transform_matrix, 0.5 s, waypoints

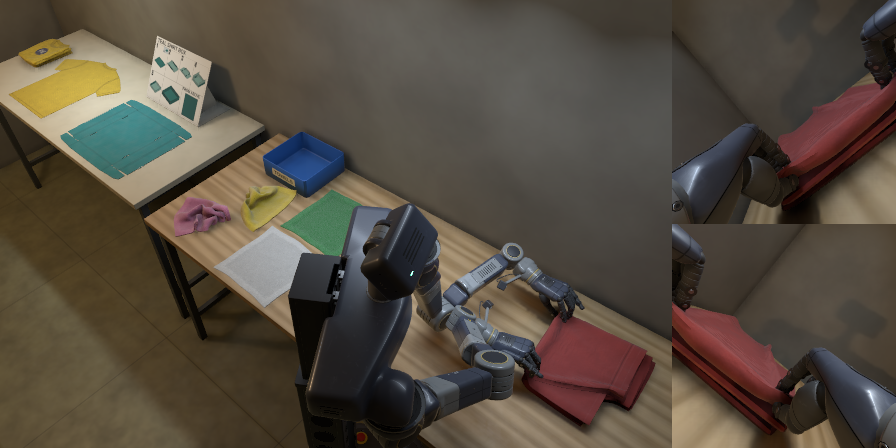R 430 180 859, 58 -21 -79, 75 -24 61, 5, tips 13 28 123, 21 48 125, 8 48 126, -13 47 122, -28 87 110. L 525 365 858, 50 -35 -79, -63 48 -61, 3, tips 18 -30 124, 20 -49 125, 2 -48 126, -12 -47 122, -27 -88 110. Base. Camera 147 -784 2305, -18 70 -69, 98 19 -6
right matrix: 0.320 0.752 0.576 0.430 0.947 -0.239 -0.214 0.180 -0.023 0.615 -0.789 0.859; gripper: 0.005; thumb: 0.013 0.028 0.123; index: 0.021 0.048 0.125; middle: 0.008 0.048 0.126; ring: -0.013 0.047 0.122; little: -0.028 0.087 0.110
left matrix: -0.594 -0.628 0.503 0.525 -0.805 0.480 -0.349 0.365 -0.022 -0.612 -0.791 0.858; gripper: 0.003; thumb: 0.018 -0.030 0.124; index: 0.020 -0.049 0.125; middle: 0.002 -0.048 0.126; ring: -0.012 -0.047 0.122; little: -0.027 -0.088 0.110
base: 0.000 0.000 0.000

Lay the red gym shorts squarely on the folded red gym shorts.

right matrix: 0.320 0.753 0.575 0.430 0.947 -0.239 -0.214 0.180 -0.024 0.613 -0.790 0.859; gripper: 0.028; thumb: 0.015 0.024 0.124; index: 0.021 0.070 0.125; middle: 0.005 0.069 0.126; ring: -0.013 0.070 0.122; little: -0.026 0.072 0.109
left matrix: -0.594 -0.629 0.501 0.525 -0.804 0.482 -0.348 0.365 -0.022 -0.610 -0.792 0.858; gripper: 0.026; thumb: 0.015 -0.024 0.125; index: 0.021 -0.069 0.126; middle: 0.003 -0.067 0.126; ring: -0.014 -0.068 0.122; little: -0.026 -0.073 0.109
